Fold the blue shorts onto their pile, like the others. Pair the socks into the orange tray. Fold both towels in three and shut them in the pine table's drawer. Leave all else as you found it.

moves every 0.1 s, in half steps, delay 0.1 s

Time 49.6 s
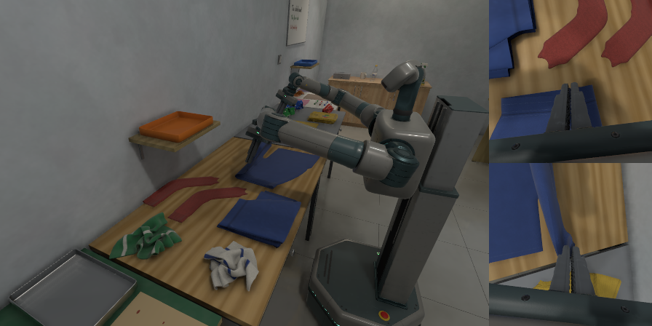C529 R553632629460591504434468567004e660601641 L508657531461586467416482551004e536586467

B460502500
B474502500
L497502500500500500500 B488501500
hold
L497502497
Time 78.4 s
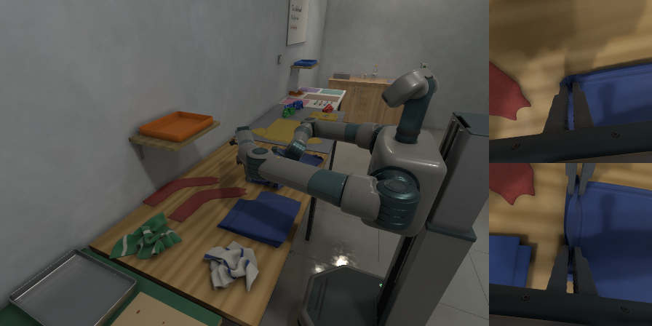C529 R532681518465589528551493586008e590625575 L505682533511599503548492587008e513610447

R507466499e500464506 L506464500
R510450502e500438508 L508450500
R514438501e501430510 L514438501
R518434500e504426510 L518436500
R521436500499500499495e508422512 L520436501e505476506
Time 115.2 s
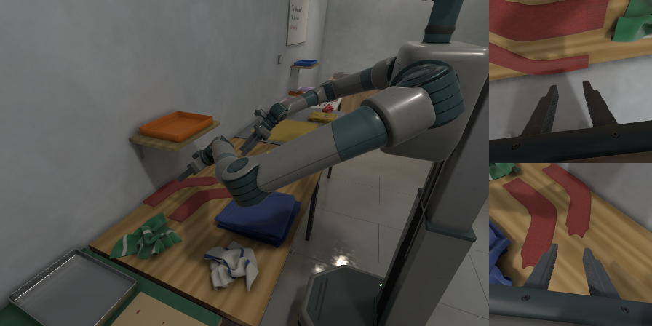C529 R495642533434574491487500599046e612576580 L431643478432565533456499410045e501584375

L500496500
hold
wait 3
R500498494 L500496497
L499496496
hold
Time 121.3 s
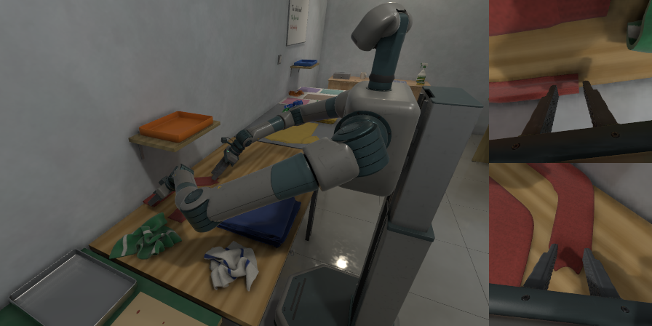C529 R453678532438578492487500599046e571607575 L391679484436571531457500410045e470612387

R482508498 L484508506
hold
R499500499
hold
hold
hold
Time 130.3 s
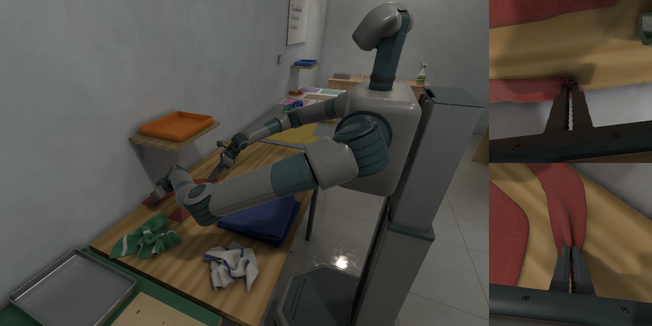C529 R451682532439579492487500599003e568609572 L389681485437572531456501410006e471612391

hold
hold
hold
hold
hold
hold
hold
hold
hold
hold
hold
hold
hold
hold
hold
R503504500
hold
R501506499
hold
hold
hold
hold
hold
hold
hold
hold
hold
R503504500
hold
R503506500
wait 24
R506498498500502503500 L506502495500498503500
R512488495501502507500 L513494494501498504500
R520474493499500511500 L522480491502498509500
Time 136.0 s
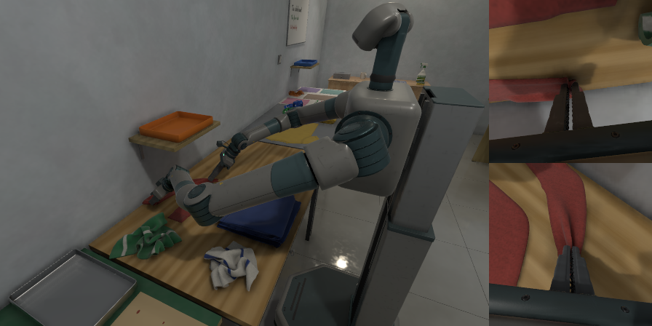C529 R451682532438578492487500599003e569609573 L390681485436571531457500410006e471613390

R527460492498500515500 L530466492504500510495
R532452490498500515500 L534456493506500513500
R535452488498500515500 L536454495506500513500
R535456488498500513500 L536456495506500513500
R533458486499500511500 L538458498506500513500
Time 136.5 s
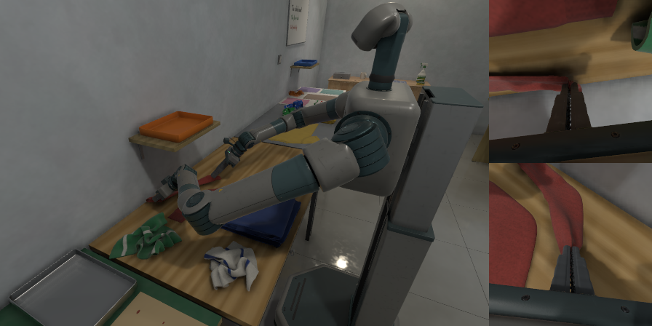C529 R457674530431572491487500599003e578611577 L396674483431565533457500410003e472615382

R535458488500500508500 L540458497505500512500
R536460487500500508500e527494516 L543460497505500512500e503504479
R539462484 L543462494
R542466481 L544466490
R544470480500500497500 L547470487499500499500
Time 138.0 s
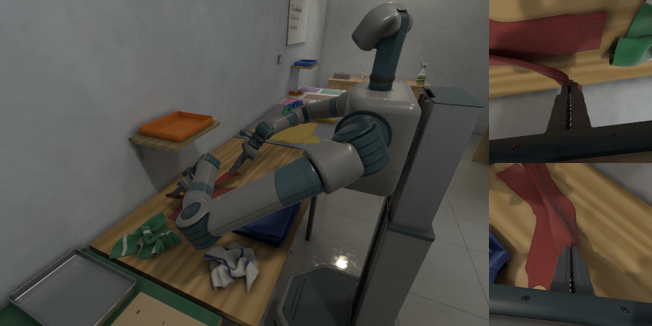C529 R482664517441581493487500599003e582607580 L422664473438572529457500410003e471612368

R522542467502500487500 L523542466494500487500
R523542469502500487500 L523542466494500487500
R523542469502500487500 L525542467494500487500
R523544469501500489500 L522540467494500487500
R520542469501500489500 L520538469494500487500
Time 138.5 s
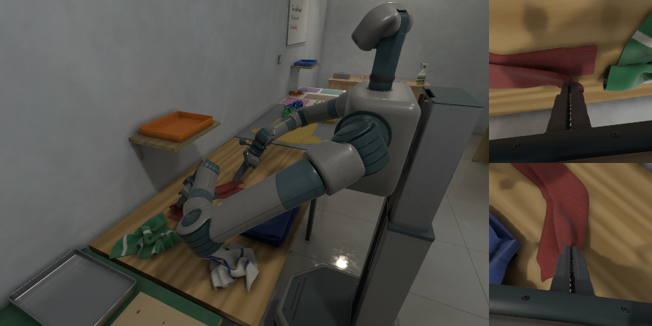C529 R487674510450586494487500599003e578611576 L427674466445580526457499410003e473614364

R517536474500500492500 L517534474495500488500
R514528480502500493500 L512528481e502500493
R509516486 L509516489499500496500
L505506493
hold
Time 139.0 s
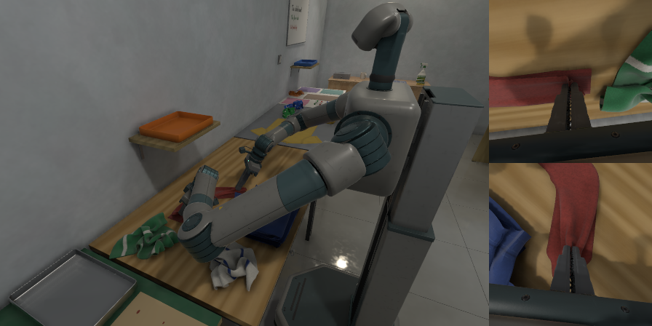C529 R489680506454588495487499599003e576614574 L429680462449583524457500410003e473614362

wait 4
R501500501
hold
hold
R501498501
hold
hold
hold
R501502499500500500510 L501502499500500500510
R501506499500500500513 L500504497500500500513
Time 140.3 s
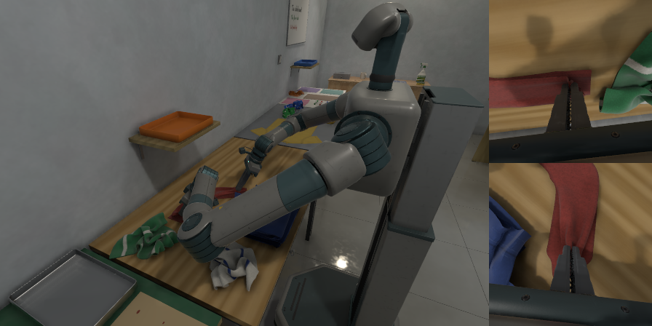C529 R489680506454588495487499599013e576614574 L429680462450583524457500410013e473614362

L499504493
R501502499500500500510 L498502491500500500510
L498500489
R501498499500500500511 L496498490500500500510
L495498488
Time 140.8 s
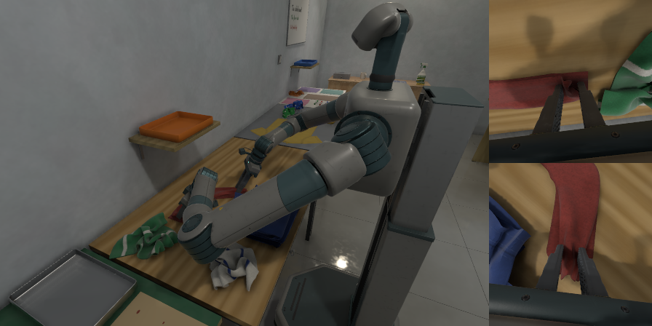C529 R489681506454588495487500599037e576615573 L428681460450583524457500410036e474614360

R503498500500500500505 L496498490500500500506
L496498490
L500498492
L500498494
hold
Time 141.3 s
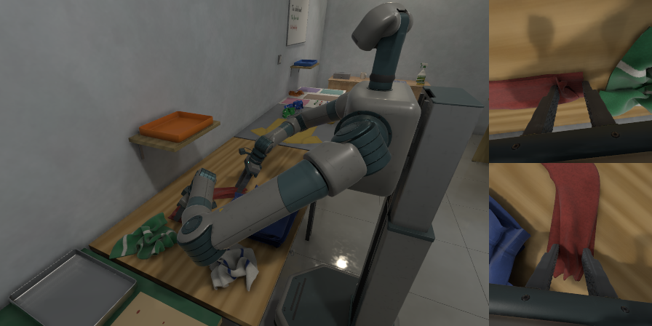C529 R489681506454589494487500599042e576615574 L428681458450583524457500410042e474614359

hold
R503486500 L506482498
R506468500500500500505 L513464499501500501505
R512442505e498466518 L522444507501502501500
R522424513499498501503e506452527 L531436520500506500505
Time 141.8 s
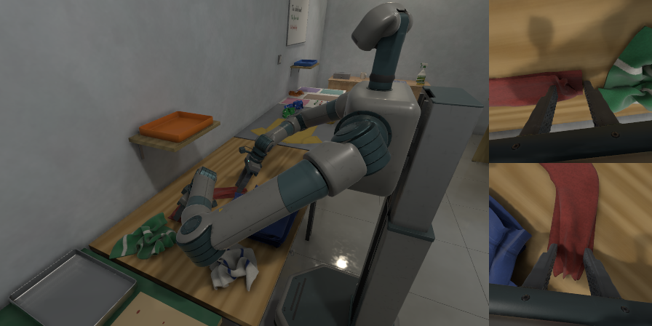C529 R490677506454589494487500599047e576613575 L429676458450583524457500410047e473613358

R535420525500496500500 L540442542499516499500
R550426535500492497500 L546454566497528497505
R563438546500490494500 L549468582496536496500e480478550
R568448552500488494505 L549478591495542494500
R570454555500486494500 L547484592495542494500
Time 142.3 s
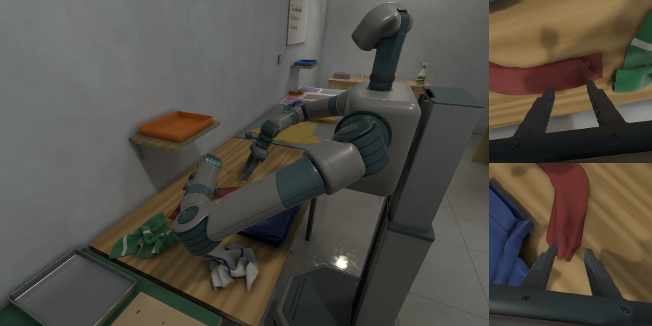C529 R500662514456589492482500598055e585601584 L438668471457584531441499419058e470608365

R573456555502484493500 L546490588496542493503
R575456557502484493500 L541494582496536493500
R575456557502484493503 L534500574495530494500
R577458557502484493500 L528508571496526496500
R577460560502484490500e589440528 L522516566496524496500e496496565
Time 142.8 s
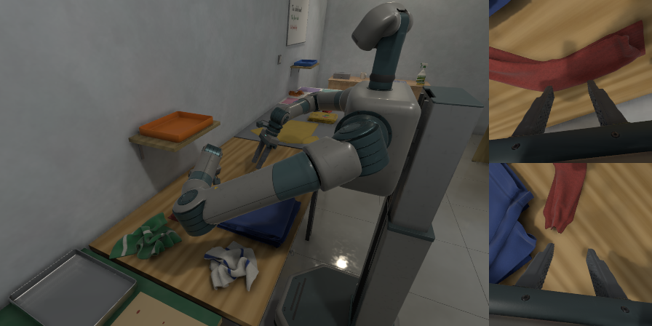C529 R517653527461591488470500595058e603590592 L446668490470588538421500438061e468607378

R577462560502482490500e588440521 L513524563496520496500
R576466558503482489500 L508526560495518497500
R567472548503484492500 L504528547495512497500
R553478538503488495500 L504524534496508498500
R533488522502492496500 L500516518499504499500
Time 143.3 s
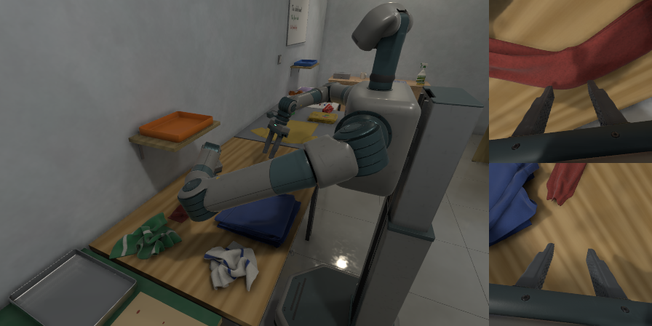C529 R530647537467593486460500592058e621580595 L448673500476590537415499447061e468607390

R516494509
hold
L500498497
hold
hold
hold
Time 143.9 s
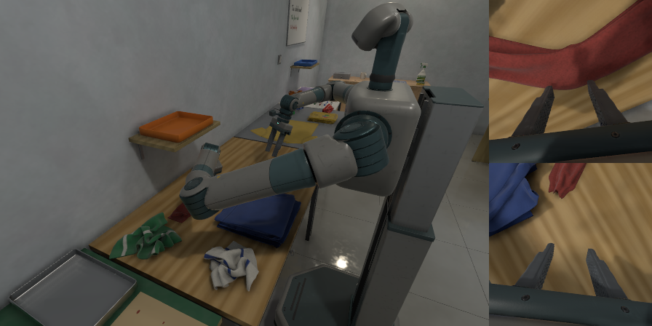C529 R532647539469594486459500591058e624579595 L448674501477590537415500447061e468607391

hold
R500496494
hold
hold
R500498497
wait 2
L500504497
L500512497
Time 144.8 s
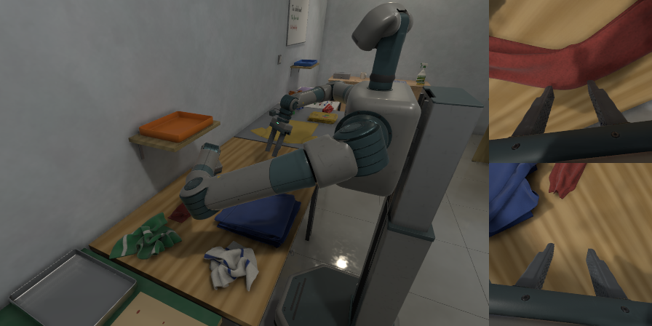C529 R532647538469594486459500591058e623579595 L448674501477590537415500447061e468607391

L502520496
L503526497
L503524497
L501520499
hold
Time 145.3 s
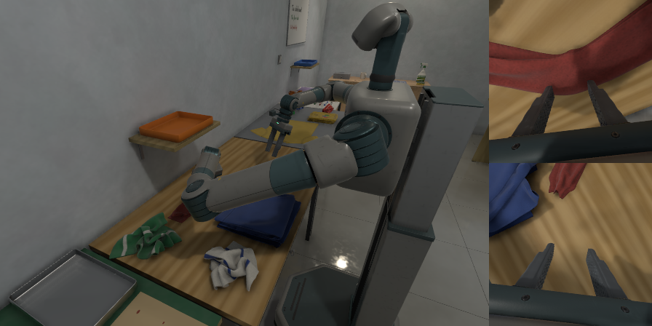C529 R532647538469594486459500591058e623579595 L448679501477590537415500447061e470610391

hold
hold
hold
L500500497
L500504497
L500508497
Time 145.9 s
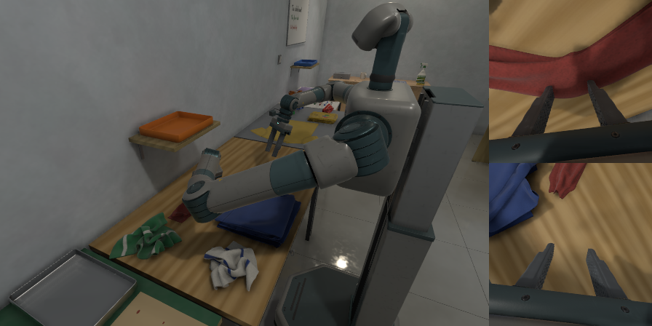C529 R532647538469594486459500591058e623579595 L448680501477590537415500447061e470610391

L501510499
L501510499
L501508499
L502510496
hold
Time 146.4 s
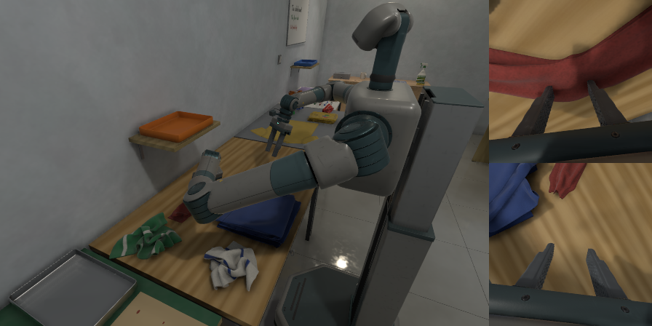C529 R532646538469594486459500591058e623579595 L448681501476590538415500447061e470611391

hold
L501508499
hold
hold
L501506499499500499490
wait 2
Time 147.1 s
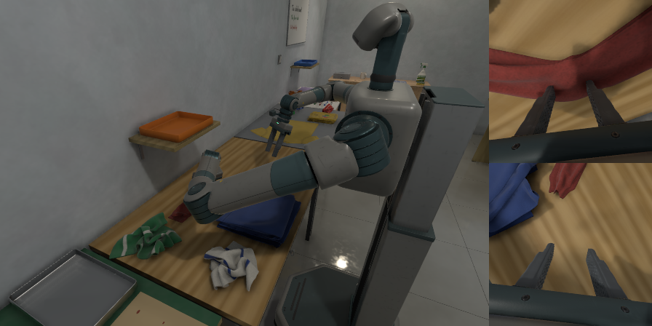C529 R532647538469594486459500591058e623579595 L448682501477590537415500447051e470611392

L502506496500500500500
L500506497500500500490
hold
hold
hold
L500508497500500500490
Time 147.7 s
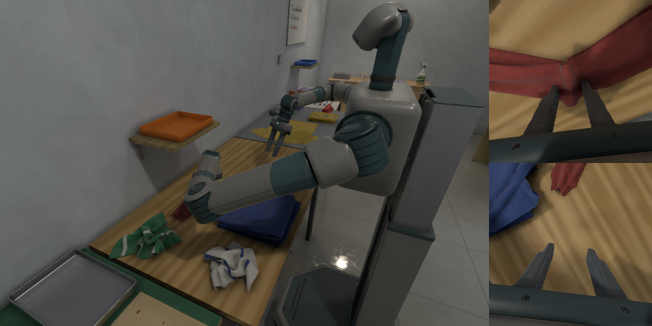C529 R532647538469594486459500591058e623579595 L448681502477590537415500447041e470611392

hold
L502506496
hold
L500506497500500500490
hold
L499508496499500499497
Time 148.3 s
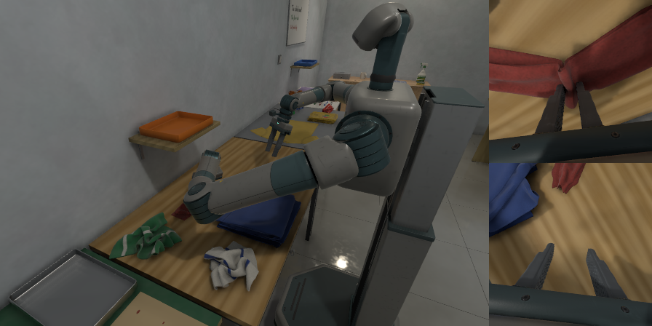C529 R532647538469594486459500591058e623579595 L448681502477590538415500448022e470612391

hold
L499506496499500499490
hold
L502506496
hold
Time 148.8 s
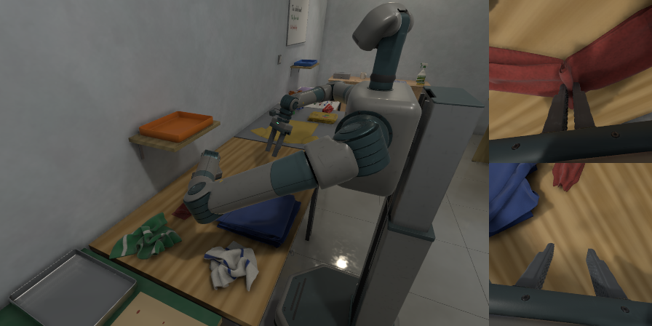C529 R532647538469594486459500591058e623579595 L448681502477590538415501448010e470611392

L502508496500500500495
L502508496500500500495
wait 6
L500506497
hold
hold
hold
L502488493501500501500
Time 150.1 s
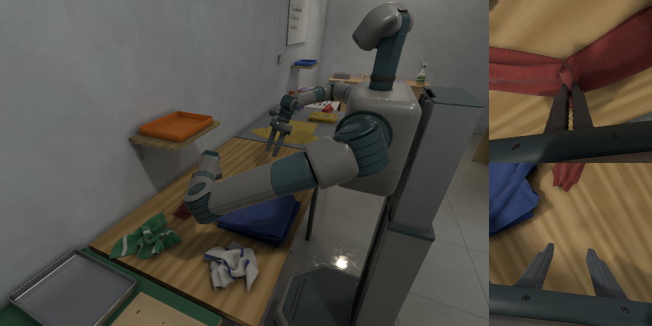C529 R532647538469594486459500591058e623579595 L448681502477590538415501448007e470612391

L505476488503500503500
L511454479507498507500
L517432474511498509500
L523422469518498511500
L525420465522498513500
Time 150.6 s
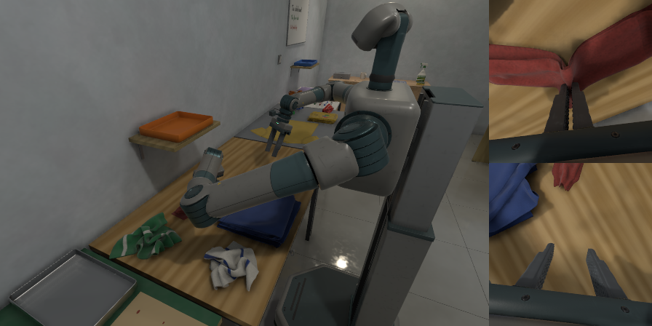C529 R532646538469594486459500591058e623579595 L450672498473586543415499447007e469610384

L526422460525496516500
L528422459525494516500e504500424
L528422459525494516500
L526420463522494515500
L523418466520494514500
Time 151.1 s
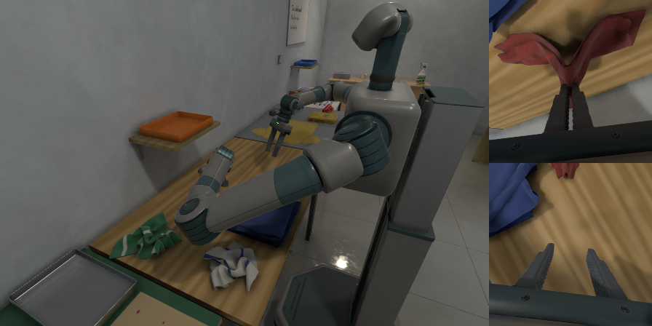C529 R532646538469594486459500591058e623579595 L455656490462574555417500444007e470610368

L523416469516494512500
L522414470515494511500
L519412473515494511500
L517412474514494509500e494478478
L516412475512494508500e492474485
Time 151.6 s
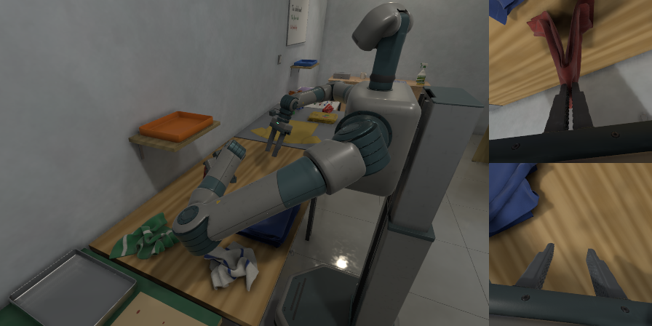C529 R532647538469594486459500591058e623579595 L459638484454564562420500440007e470608361

L515412478509494508500e489470494
L515414481508494506500e489470499
L512424484505494506500
L509440486504494504500
L506462492
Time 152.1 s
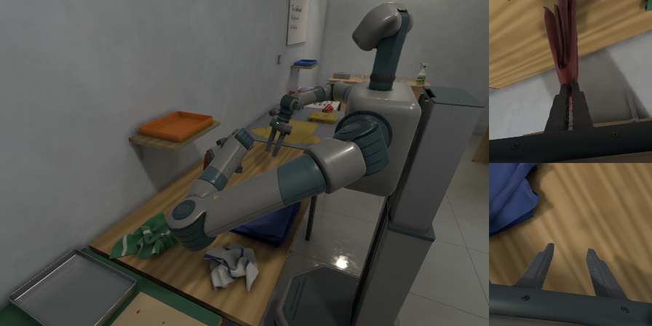C529 R532647538469594486459500591058e623579595 L462621480448558563422500437007e468602360

hold
hold
hold
L500498497
hold
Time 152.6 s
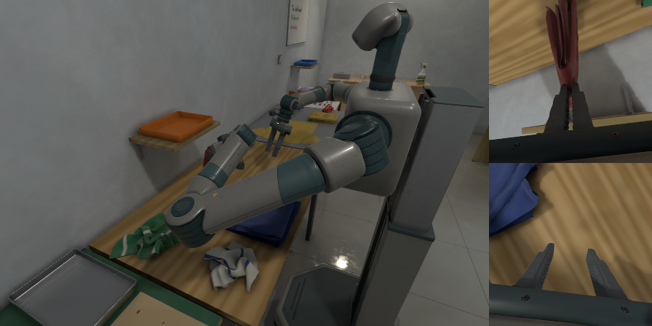C529 R531647538469594486459500591058e623579595 L462620480448558563423500436007e468602361

hold
hold
hold
hold
hold
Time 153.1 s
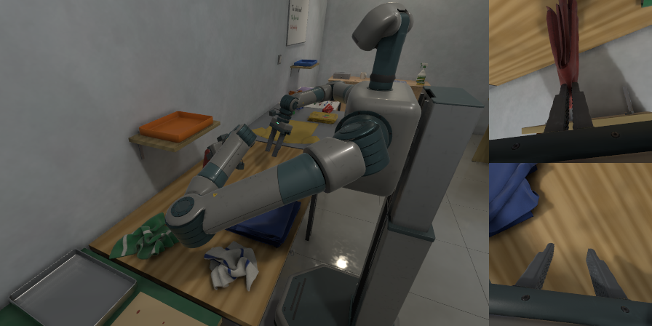C529 R531647538469594486459500591058e623579595 L462620480448558563423500436007e468602361

hold
hold
hold
L502484496500498500500
L505468493500494500500
L506446492501492501500
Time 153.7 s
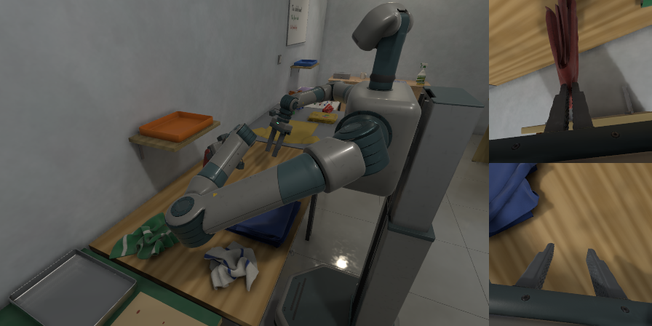C529 R531647538469594486459500591058e623579595 L462617480447558562424500435007e467601362

L506430489501490501500
L505420488503488500500e481450533
L505414488500486500500
L504414486500486500500
L502412487500486500500
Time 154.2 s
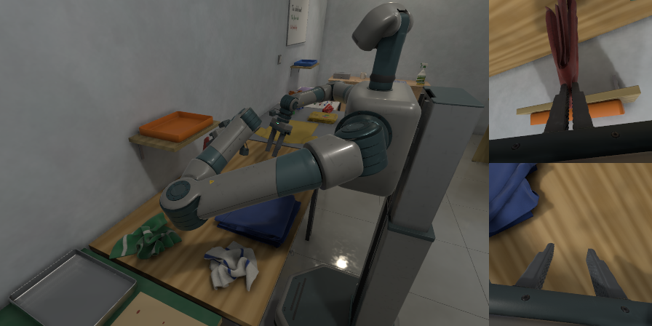C529 R532647538469594486459500591058e623579595 L463603478442557558429500430007e463591368

L501414489500486500500
L499414487500486500500
L498414489500488500500
L498414489500488500500e487418522
L498412489501488501500e490394509
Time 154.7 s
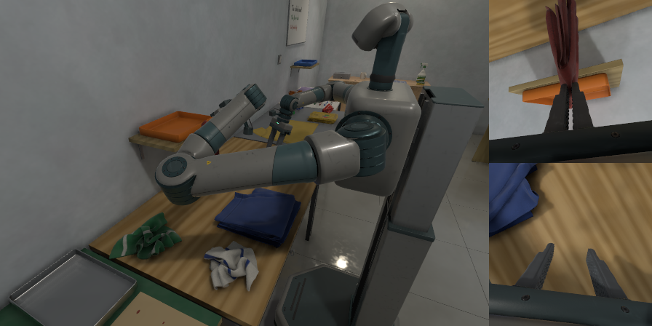C529 R531647538469594486459500591058e623579595 L462585476437557553436500423007e460578376

Re497502500 L498412489501488501500e495370497
L496412487500488500500e501364489
L494414487500488500500e506376489
L492414488500488500500e512380487
L491414487500488500500e515398490
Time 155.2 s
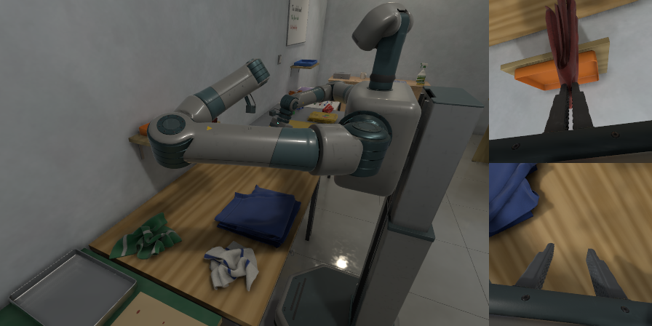C529 R532647538469594486459500591058e623579595 L461567474433557547442500418007e461552375

L489414488500488500500e517406493
L487414488501490499500e523410490
L484414491500490500500e522420491
L482414492500490500500e520432498
L478416496500490500500
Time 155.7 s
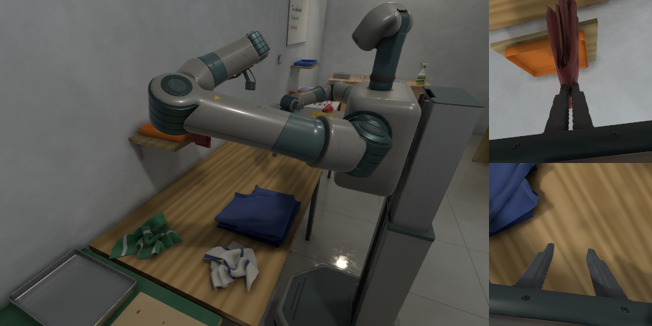C529 R532647538469594486459500591058e623579595 L458548472429557541449500414007e465533373

L472420501500488500500e518444505
L460430509501490501500e522442504
L450438516501490501500e518454508
L439450519501492501500e510474515
L433458524
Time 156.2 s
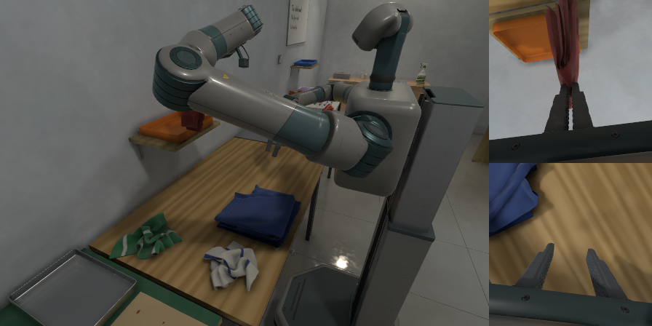C529 R532647538469594486459500591058e623579595 L449536475427557537455500411007e469522375

L428470527501496501500
L425478530501496501500
L425486530
L426492531
L426498531
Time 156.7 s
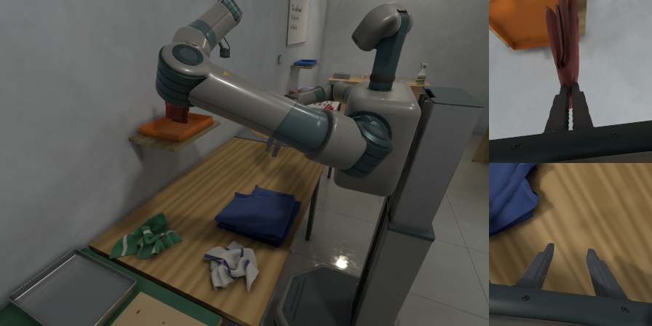C529 R531647538469594486459500591058e623579595 L434532482426557535457500410007e468523380

L426502531
L424506532
L429508531
L438508526
L452508518
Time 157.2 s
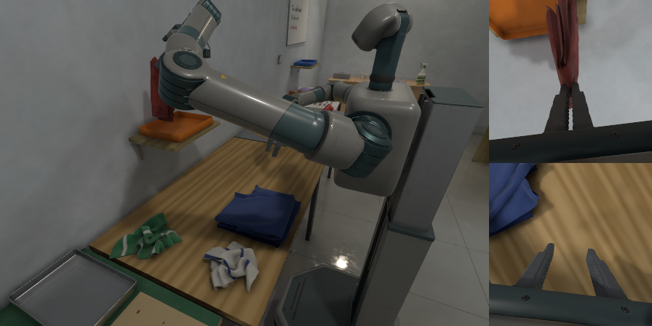C529 R531647539469594486459500591058e623579595 L418533490426557535457500410007e467527387

L471506510
hold
L497498497
hold
hold
hold
